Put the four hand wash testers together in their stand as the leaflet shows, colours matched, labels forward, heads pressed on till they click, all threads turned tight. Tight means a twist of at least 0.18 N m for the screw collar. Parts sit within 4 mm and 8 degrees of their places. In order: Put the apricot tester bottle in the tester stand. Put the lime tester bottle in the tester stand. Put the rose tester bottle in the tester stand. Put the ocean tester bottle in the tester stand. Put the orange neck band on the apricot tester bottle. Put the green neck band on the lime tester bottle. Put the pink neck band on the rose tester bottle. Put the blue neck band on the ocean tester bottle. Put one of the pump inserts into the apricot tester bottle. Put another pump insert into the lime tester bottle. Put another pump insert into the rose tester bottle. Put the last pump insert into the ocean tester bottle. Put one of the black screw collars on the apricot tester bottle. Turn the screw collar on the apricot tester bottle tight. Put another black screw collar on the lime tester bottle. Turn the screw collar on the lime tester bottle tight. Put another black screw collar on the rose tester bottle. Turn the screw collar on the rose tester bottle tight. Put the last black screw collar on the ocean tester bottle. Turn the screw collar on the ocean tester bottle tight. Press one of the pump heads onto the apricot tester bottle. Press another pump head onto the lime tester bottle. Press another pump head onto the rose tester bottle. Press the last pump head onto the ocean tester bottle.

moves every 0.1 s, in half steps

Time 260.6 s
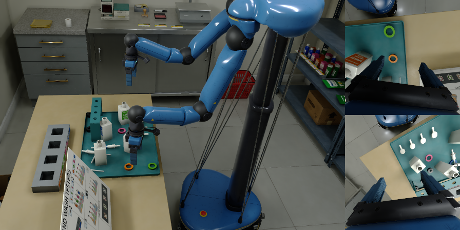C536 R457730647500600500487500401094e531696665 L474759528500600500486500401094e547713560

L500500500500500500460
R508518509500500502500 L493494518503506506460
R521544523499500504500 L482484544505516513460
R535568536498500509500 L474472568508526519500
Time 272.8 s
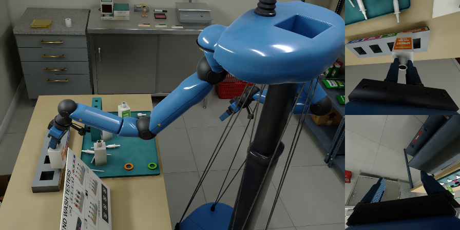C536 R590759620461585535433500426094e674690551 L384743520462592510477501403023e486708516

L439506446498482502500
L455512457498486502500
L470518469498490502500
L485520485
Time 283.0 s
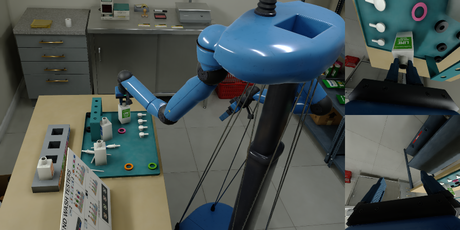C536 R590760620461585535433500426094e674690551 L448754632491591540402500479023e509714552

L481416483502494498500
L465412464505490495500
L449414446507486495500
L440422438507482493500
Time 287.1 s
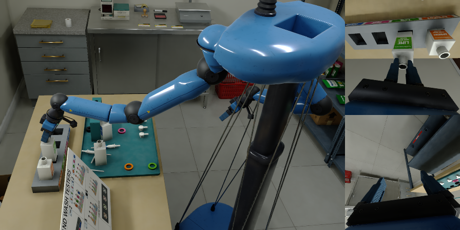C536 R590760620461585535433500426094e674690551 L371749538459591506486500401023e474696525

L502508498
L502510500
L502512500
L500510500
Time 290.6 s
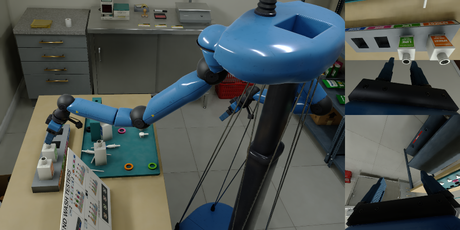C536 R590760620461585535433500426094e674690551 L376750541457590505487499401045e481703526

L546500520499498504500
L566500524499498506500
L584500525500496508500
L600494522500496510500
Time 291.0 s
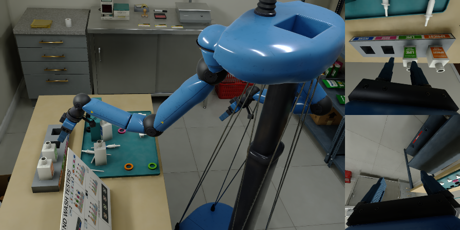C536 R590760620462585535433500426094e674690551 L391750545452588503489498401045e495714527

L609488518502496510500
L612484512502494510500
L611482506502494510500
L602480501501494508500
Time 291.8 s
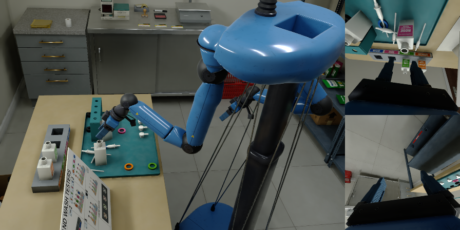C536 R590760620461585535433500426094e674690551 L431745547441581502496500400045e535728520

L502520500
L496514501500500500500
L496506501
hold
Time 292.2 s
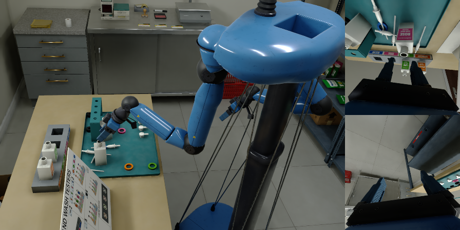C536 R590760620461585535433500426094e674690551 L431748547441581502496500400045e536728520

hold
hold
L496514499
L490528500
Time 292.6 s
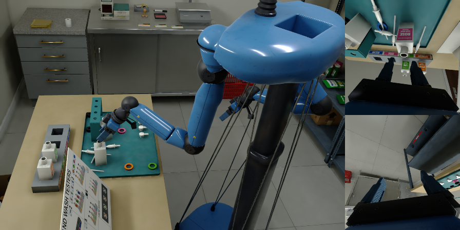C536 R590760620461585535433500426094e674690551 L431749547441581502496500400045e536728520

L488534500
L488534500
L492530500
L494524499500500502500
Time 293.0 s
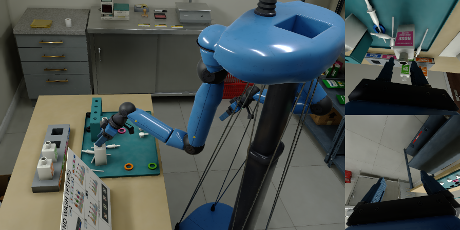C536 R590760620461585535433500426094e674690551 L428757547441581502496500400045e536728519

L496516499
L498508498
L498504500
hold
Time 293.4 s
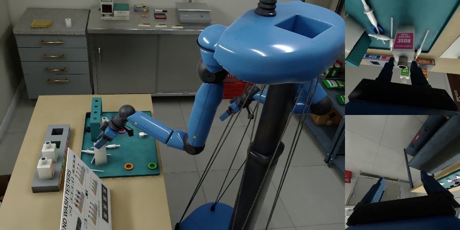C536 R590760620461585535433500426094e674690551 L427759547441580502496500400045e536728519

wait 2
L500498500500500500460
L500498500500500500460
L500500500500500500460
hold
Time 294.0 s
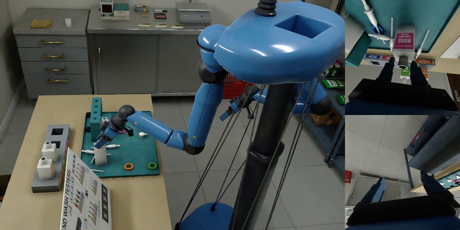C536 R590760620461585535433500426094e674690551 L427759547441580502496500400036e536728519

L500500500500500500463
hold
hold
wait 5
L500484500
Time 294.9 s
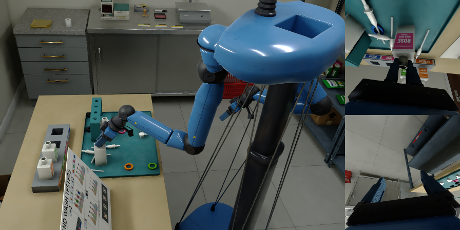C536 R590760620461585535433500426094e674690551 L427759547441580502496500400023e536728519

L500466500
L498456500
L490454502
L463464509498500498500
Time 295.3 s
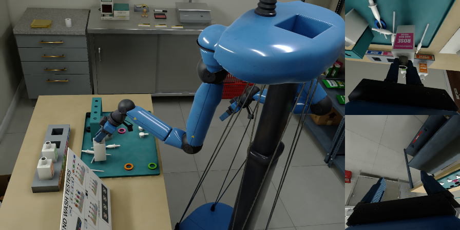C536 R590760620461585535433500426094e674690551 L427752547441580502496500400023e533728520

L434476518497500496500
L411486525499502496500
L396490530502504498500
L388490531500506500500
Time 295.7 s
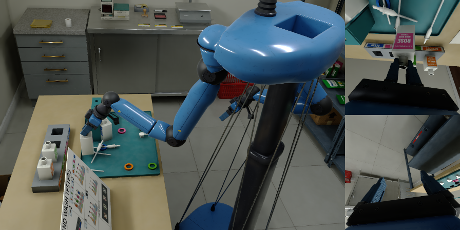C536 R590760620461585535433500426094e674690551 L408747552443582503495500400023e514723527

L388488533500506502500
L390488533500506502500
L390488533500506500500
L398486531500506502500
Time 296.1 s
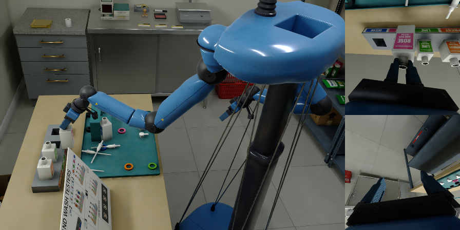C536 R590759620461585535433500426094e674690551 L383745560443582505490499400023e491710533

L413488526502506502500
L436500518502504502500
L461512511500502502500
L483520505500502502500
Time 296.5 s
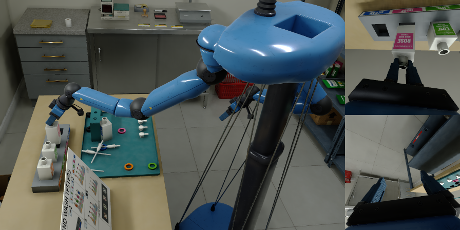C536 R590760620461585535433500426094e674690551 L368745564443582507488500401023e478698537

L496520501
L502514500
hold
L500502500
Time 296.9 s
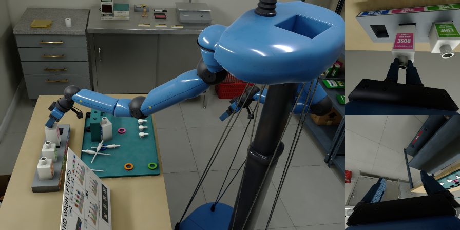C536 R590760620461585535433500426094e674690551 L367748564442581508487500401023e478697537

hold
L500500500
hold
hold
L502502498501500504500
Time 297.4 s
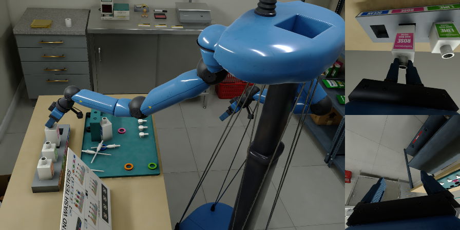C536 R590760620461585535433500426094e674690551 L367748564442581508487500401023e478697537

L503504495499500506500
L503504495499500504500
L500502500500500502500
L500506500
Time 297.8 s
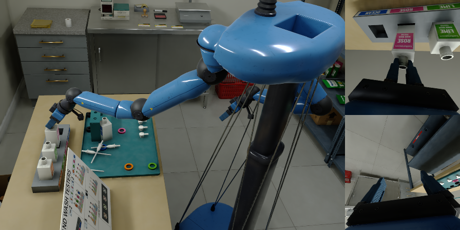C536 R590759620461585535433500426094e674690551 L368749564440579508487500401023e480699536

L500508500
L500510500
L500510500
L500510500
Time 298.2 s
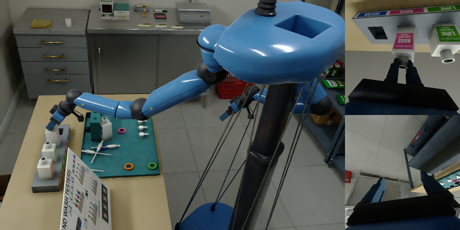C536 R590760620461585535433500426094e674690551 L368752564440579508487500401023e479699536

L500510500
L500508500
L500510500
L500510500
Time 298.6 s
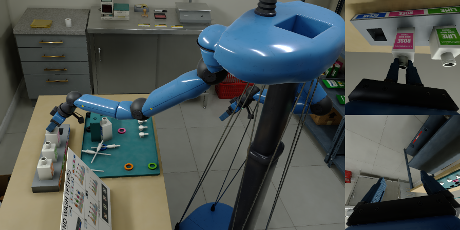C536 R590760620461585535433500426094e674690551 L368754564440579508487500401023e479699536

L500510500
L500510500
L500510500
L500510500
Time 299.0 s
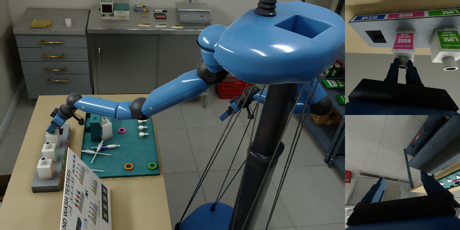C536 R590760620461585535433500426094e674690551 L368756564440579508487500401023e479699536

L500508500
L500504500
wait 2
L500504500500500500514
hold
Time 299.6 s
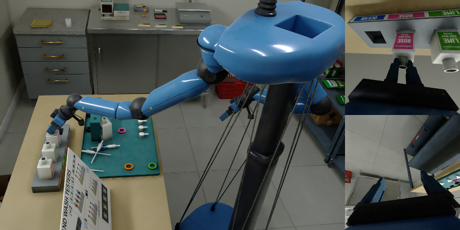C536 R590760620461585535433500426094e674690551 L368757564440579508487500401023e479698536

hold
hold
L498498500
hold
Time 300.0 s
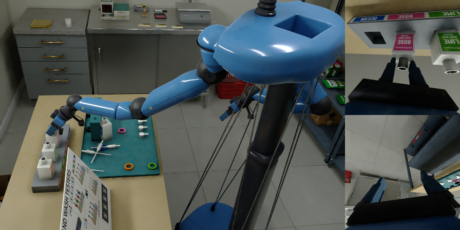C536 R590760620461585535433500426094e674690551 L367758564440579508487500401037e479698536

hold
hold
L500484500500500500508
L498472500
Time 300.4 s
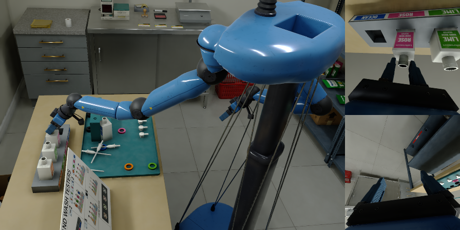C536 R590760620461585535433500426094e674690551 L367756564440579508487500401037e479699536

L500468502500502500500
L503470504498504500500
L505476507498508498500
L508482513498514498500
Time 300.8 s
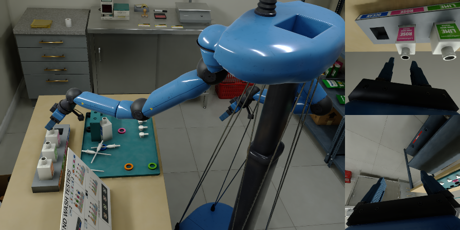C536 R590760620461585535433500426094e674690551 L368749565440580510482499402045e480699536

L509488515498516498500
L509494517496516499500
L510496519496518499500
L514500522496522499500
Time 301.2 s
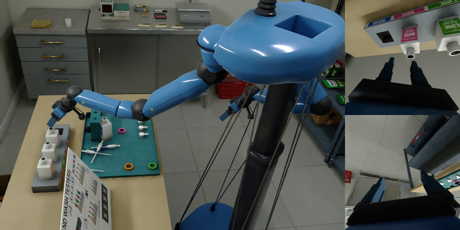C536 R590760620461585535433500426094e674690551 L371748569443581515469496405045e480700536

L520500529494532499500
L525500538494542499500
L535500546491554498500
L546502552489564496500
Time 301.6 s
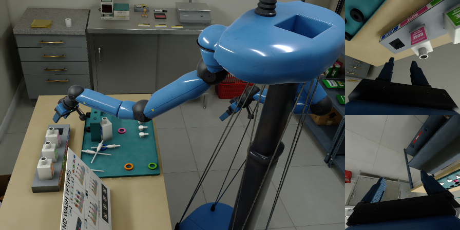C536 R590760620461585535433500426094e674690551 L377748578452583529437491423045e482701537

L553500553489568496500
L558498550489568496500
L561498545489570496500
L562500539491570496500
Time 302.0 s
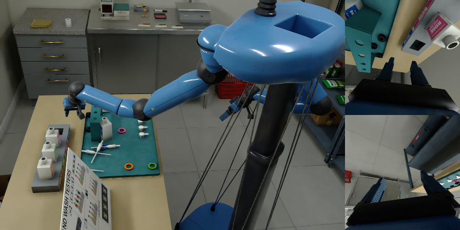C536 R590760620461585535433500426094e674690551 L391748589474587542406488467045e482701538

L563500533491570496500
L564498529491570496500
L565496522493568495500
L566496516493568495500
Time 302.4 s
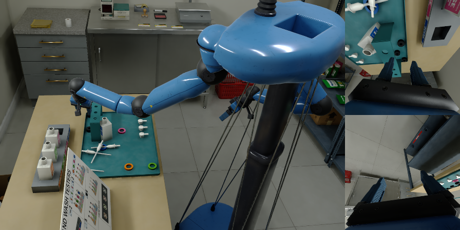C536 R590760620461585535433500426094e674690551 L405748595500590544402490520045e480698540

L565496510493570495500
L562494507493570495500
L559496501493570495500
L554494496493568495500
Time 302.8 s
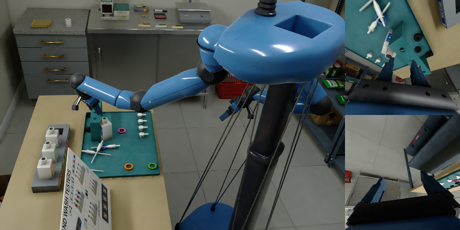C536 R590760620461585535433500426094e674690551 L419747596524592532427495568045e478695544

L547492491493564495500
L541494490495558497500
L533496490497548496500
L527500491497538494500
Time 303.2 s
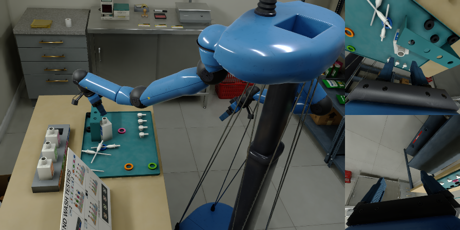C536 R590760620461585535433500426094e674690551 L427746594537592516460500592045e478692548

L518508497499522496500
L510516498500508498500
L504512499500504500500
L502506500
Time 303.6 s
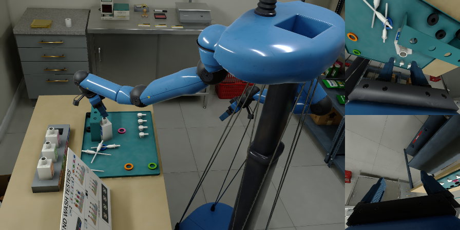C536 R590760620461585535433500426094e674690551 L429748593539591513468500595045e478691550

hold
L500500500
hold
hold
L502512502
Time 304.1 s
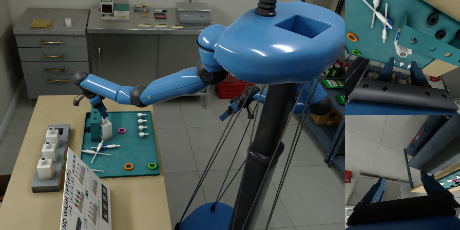C536 R590760620461585535433500426094e674690551 L429749593539591513467500595045e478691550

L504526501500498500500
L506534501
L508534500
L506530501
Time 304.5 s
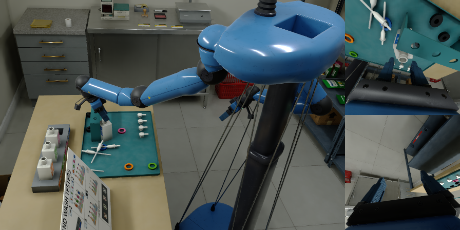C536 R590760620461585535433500426094e674690551 L431755593539591513467500594045e479692550

L504524501
L502514502
L502508500
L500504500
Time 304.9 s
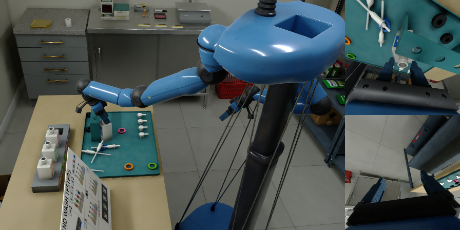C536 R590760620461585535433500426094e674690551 L431759594539591514467500594045e479692550

hold
hold
hold
L502500500500498500460
L502500500500498500460
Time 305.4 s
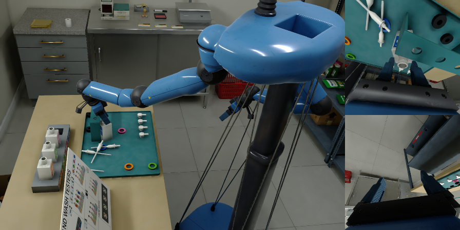C536 R590760620461585535433500426094e674690551 L431759594539591514466500594045e479692550

L500498500500500500460
L500498500
L500500500500500500465
hold
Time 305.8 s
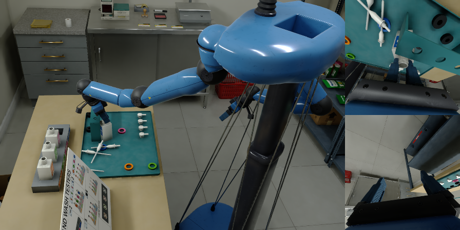C536 R590760620461585535433500426094e674690551 L431759594539591514466500594023e479692550

hold
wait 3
L506496499
L510490500
L514490499
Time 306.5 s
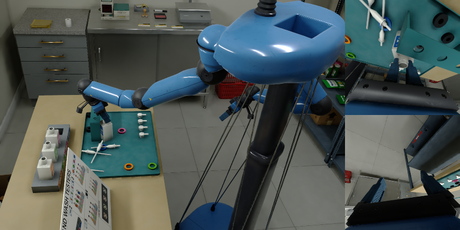C536 R590760620461585535433500426094e674690551 L432759593539591514466500594023e480695549

L516492499
L518496499
L518494497
L517494495500498500500
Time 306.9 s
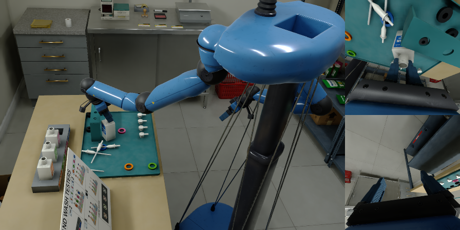C536 R590760620461585535433500426094e674690551 L436757593538591514466500594023e484699548

L515492493500492500500
L513486492500484502500
L508482486502476502500
L501480486502472502500
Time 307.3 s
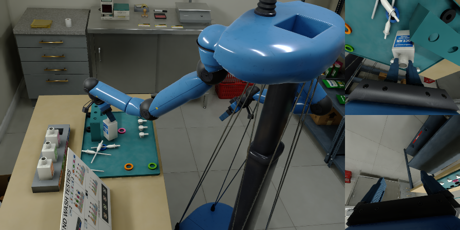C536 R590760620461585535433500426094e674690551 L439754591535592519455499589023e489705544

L497482484500472500500
L493484483500472502500
L492486481498472502500
L494486479496470503500
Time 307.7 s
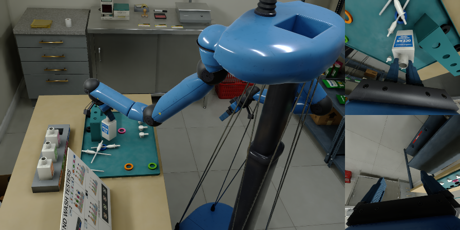C536 R590760620461585535433500426094e674690551 L437751587529592526436498577023e492709540

L493488475495470505500
L488488470493468507500
L481484465491466508500
L469478463492466510500
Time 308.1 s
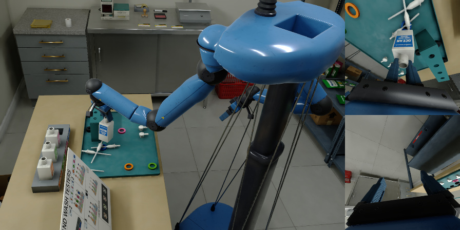C536 R590760620461585535433500426094e674690551 L435748581517595527419498559023e496713536

L454468462492466510500
L439450467498464511500
L426434473505464513500
L422428472507466517500
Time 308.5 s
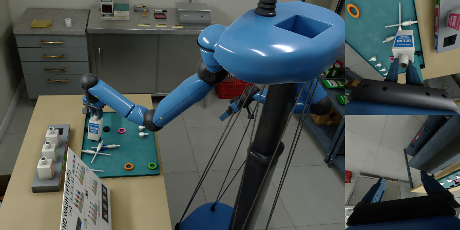C536 R590760620461585535433500426094e674690551 L421737573501596528407491534023e491710534

L421430470506468519500
L430440472502472522500
L443452476500478524500
L469472485501488516500
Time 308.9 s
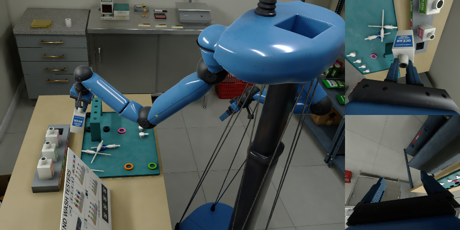C536 R590760620461585535433500426094e674690551 L406724567480593529404475514023e486706532

hold
hold
hold
L500500500
hold
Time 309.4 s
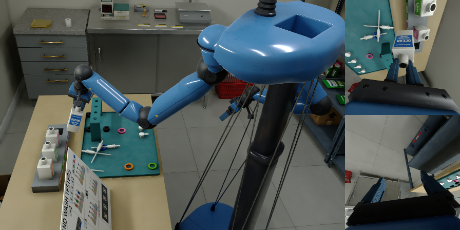C536 R590760620461585535433500426094e674690551 L405723567477593529405473512023e486707532

B501500496
B503499484
B506497469
B509495455
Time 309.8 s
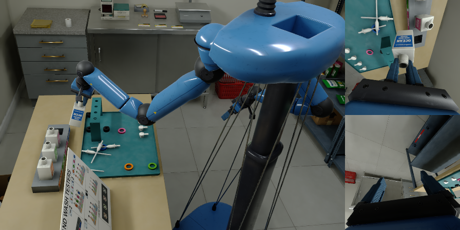C536 R594759621464585538428501431094e674690549 L406723581479593531406472519023e485707539

B511494444
B512494436
B512494434
B512494436
